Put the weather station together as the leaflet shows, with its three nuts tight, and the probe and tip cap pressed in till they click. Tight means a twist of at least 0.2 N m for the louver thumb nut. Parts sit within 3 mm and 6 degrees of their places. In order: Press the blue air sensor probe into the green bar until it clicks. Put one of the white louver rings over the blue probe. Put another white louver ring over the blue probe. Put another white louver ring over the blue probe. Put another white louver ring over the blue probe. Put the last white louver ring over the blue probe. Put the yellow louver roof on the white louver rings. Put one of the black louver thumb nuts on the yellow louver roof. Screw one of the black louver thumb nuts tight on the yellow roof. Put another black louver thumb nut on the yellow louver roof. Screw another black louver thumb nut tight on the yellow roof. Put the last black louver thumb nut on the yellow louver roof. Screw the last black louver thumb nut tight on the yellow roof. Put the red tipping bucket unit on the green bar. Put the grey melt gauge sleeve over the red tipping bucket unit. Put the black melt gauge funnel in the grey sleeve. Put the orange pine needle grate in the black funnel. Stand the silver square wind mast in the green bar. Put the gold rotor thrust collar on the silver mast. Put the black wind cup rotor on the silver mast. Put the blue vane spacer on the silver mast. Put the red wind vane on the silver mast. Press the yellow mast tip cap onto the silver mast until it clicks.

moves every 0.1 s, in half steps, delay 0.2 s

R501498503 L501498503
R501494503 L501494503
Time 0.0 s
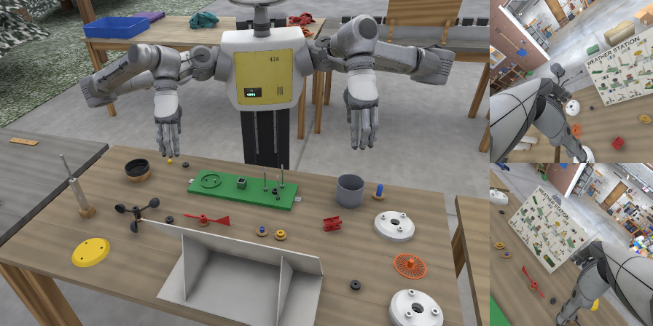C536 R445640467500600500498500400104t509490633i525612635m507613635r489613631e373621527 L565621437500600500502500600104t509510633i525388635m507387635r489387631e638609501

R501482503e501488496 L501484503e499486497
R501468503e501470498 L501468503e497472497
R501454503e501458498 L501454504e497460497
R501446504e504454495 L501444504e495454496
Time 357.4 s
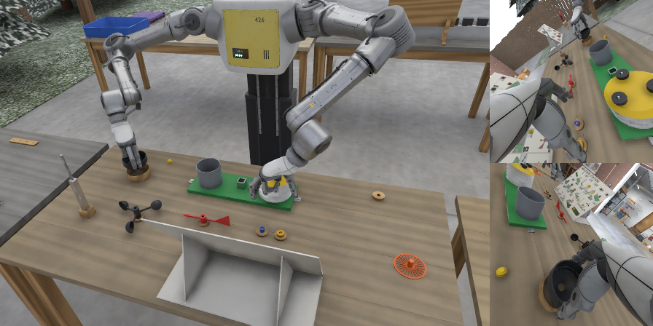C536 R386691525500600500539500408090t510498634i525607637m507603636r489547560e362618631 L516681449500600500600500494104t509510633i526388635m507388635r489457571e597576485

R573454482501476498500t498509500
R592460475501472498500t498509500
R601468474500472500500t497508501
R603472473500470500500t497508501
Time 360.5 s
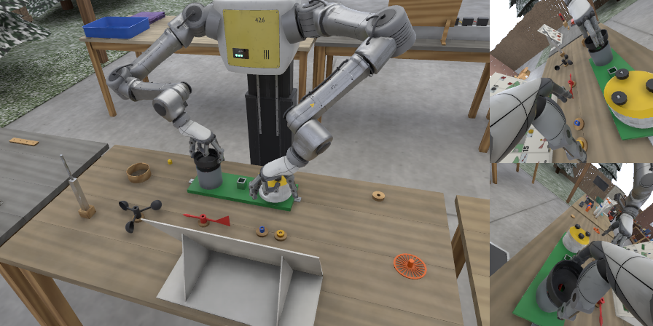C536 R459681505500600501592500462090t510498634i525607637m507602635r489547560e377636577 L516681449500600500600500494104t509510633i526388635m507388635r489457571e597576485

R501498496504500495500t497512501
Rt497512501i499500500
R502498501501500498500t497512501
Rt497512501
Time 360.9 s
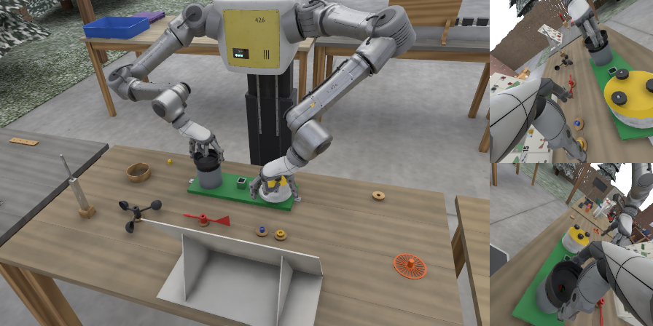C536 R459681504502600502593499462090t510496634i526605637m507601635r489547560e377636577 L516681449500600500600500494104t509510633i526388635m507388635r489457571e597576485

R499498502t497512501
Rt497512501
Rt497512501
R501500503501500498500t497512501
R502506501t497512501
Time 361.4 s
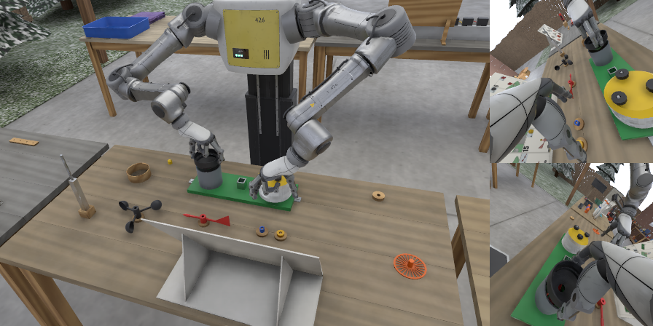C536 R459681504503600502592498462090t510497634i525606637m507601635r489547560e377636576 L516681449500600500600500494104t509510633i526388635m507388635r489457571e597576485

R500510500501500498500t497512501
R499510502501500498500t497512501
R501510504t497512501
R501508503t497512501
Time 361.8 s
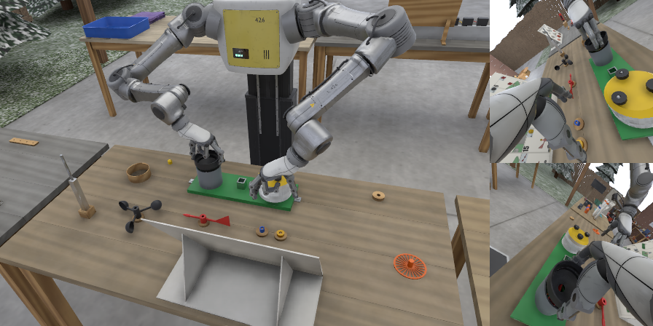C536 R459682504504600503592497462090t510497634i525606637m507601635r489547560e377636577 L516681449500600500600500494104t509510633i526388635m507388635r489457571e597576485

R499508502t497512501
R499508502t497512501
R501508503t497512501
R501508503t497512501
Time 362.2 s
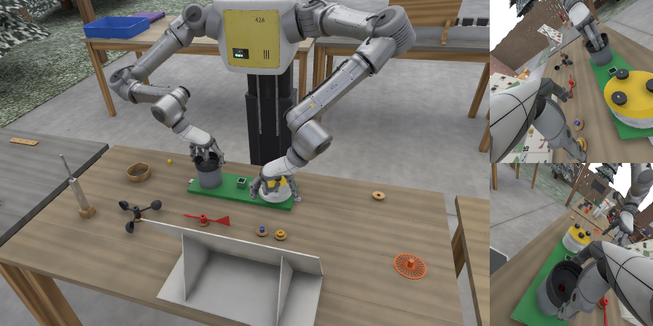C536 R459685504505600503592497462090t510497634i525606637m507601635r489547560e378637577 L516681449500600500600500494104t509510633i526388635m507388635r489457571e597576485

R501506503t497512501
Rt497512501
Rt497512501
Rt497512501
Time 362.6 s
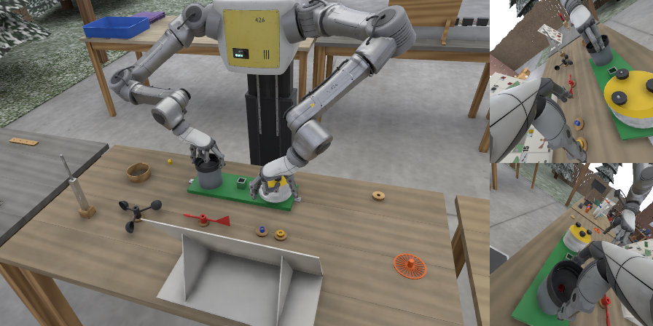C536 R459686504505600503592497462090t510497634i525606637m507601635r489547560e378638577 L516681449500600500600500494104t509510633i526388635m507388635r489457571e597576485

Rt496512501
Rt498506501m500497500 L507500498500496500500t501494501i499503500m499503500
Rt500500499m500499500 L522502490500492500500t502490501i499507500m499507500
Rt500499500m500501500 L542504480500486500500t502488501i500509500m500510500
L562508470500480500500t502489500i500509500m500511500e528506511
Rt500500501i500501500m500502500 L577512462500476500500t502490500i500510500m500511500e532510512
